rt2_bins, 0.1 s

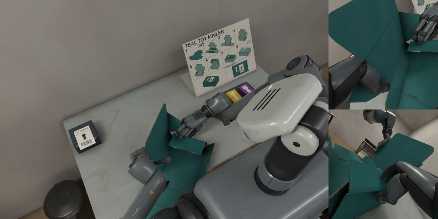R 478 -66 91, 4 47 -88, 1 88 47, 46, tips 17 15 124, 26 78 124, 6 78 125, -13 40 67. L 417 149 137, -6 -12 -99, -100 5 5, 33, tips 17 -19 124, 25 -68 125, 6 -67 125, -14 -67 121. Base. Camera -31 251 1074, 56 -25 -79, -48 -87 -7

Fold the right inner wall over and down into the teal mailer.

0 129 128 128 129 127 125 136 128 128 128 128 128 128 128 128 128 128 128 128 132 128 129 128 128 128 181 128 128 128 129 129 128 128 130 128 128 129 128 128 128 128
